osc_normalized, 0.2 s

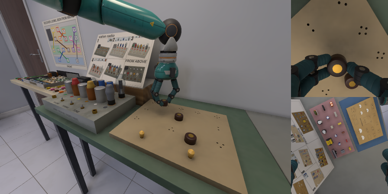R 297 -365 334, 0 1 -100, 0 100 1, 126, tips 0 -75 146, 12 74 147, -12 74 147. L 483 311 57, 1 0 -100, 93 -36 1, 21, tips 0 18 144, 12 -21 146, -12 -20 146. Base. Head 49 23. Camera 169 70 236, 61 69 -39, 75 -66 0

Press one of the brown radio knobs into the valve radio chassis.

[0.000, 0.000, 0.000, 0.000, 0.000, 0.000, -1.00, 0.000, 0.000, 0.000, 0.000, 0.000, 0.000, 0.000, 0.000, 0.000, -0.029, 0.034, 0.290, 0.000, 0.000, 0.000, 0.89, 0.000, 0.000, 0.000, 0.000, 0.000, 0.000, 0.000, 0.000, 0.000, 0.000, 0.000, 0.000, 0.000, 0.000]
